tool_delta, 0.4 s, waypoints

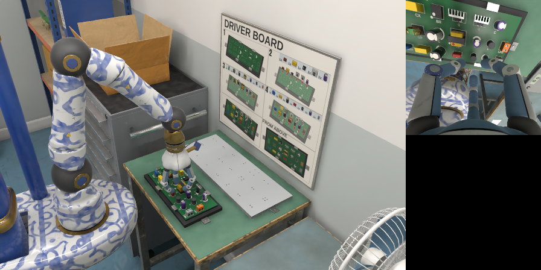R -87 798 920, 0 100 -1, 23 -1 -97, 34, tips 0 -26 147, 21 12 147, -21 12 147. Base. Camera 879, 0 55 84, 100 1 0

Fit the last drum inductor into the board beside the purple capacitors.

R501501422500499500513t500494500i506504500m494503500 B500500500
